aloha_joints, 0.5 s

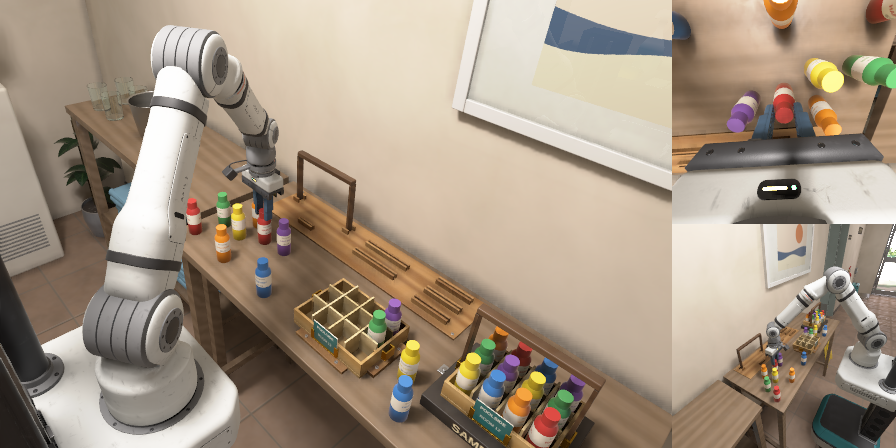R joints -34 34 102 0 43 33, 511 302 90, 1 0 -100, -1 100 0, 27. Torso joints 512. Base. Camera -86 -542 793, 58 57 -58, 73 -69 6
[-0.591, 0.601, 1.777, 0.000, 0.754, 0.578, 0.25, 0.512, 0.000, 0.000, 0.000]

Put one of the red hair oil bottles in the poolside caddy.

[-0.591, 0.560, 1.764, -0.001, 0.809, 0.579, 0.16, 0.512, 0.000, 0.000, 0.000]
